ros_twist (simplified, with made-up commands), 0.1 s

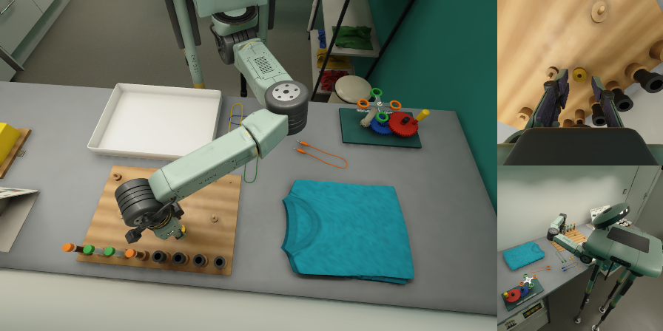R 689 -333 61, 0 0 -100, 95 30 0, 40. Base. Camera 875 -183 720, -42 14 -90, 33 95 0

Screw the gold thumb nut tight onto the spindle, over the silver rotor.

twist: {linear: {x: 0.000, y: 0.004, z: -0.076}, angular: {x: 0.00, y: 0.00, z: 0.00}}
gripper: {position: 0.040}
cmd_vel: {linear: {x: 0.000, y: 0.000}, angular: {z: 0.00}}
